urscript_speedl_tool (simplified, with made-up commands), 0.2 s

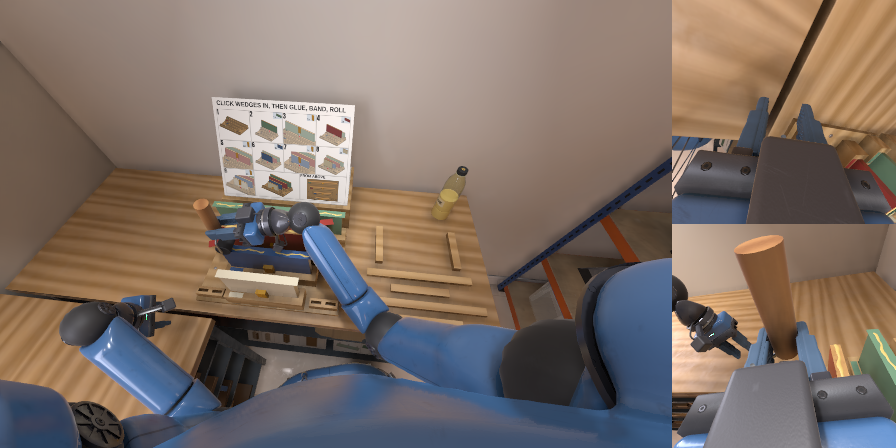R -293 500 349, -98 18 0, 0 -1 100, 30. L -465 689 197, -5 94 34, -14 -34 93, 36. Base. Camera 739, 0 81 59, 100 0 0

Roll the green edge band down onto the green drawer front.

right: speedl(in_tool([-0.024, -0.012, -0.118, 0.00, 0.00, 0.00]), a=5)
right: rq_move(255)
left: speedl(in_tool([0.000, 0.000, 0.000, 0.00, 0.00, 0.00]), a=5)
left: rq_move(158)
set_base([0.000, 0.000, 0.00])
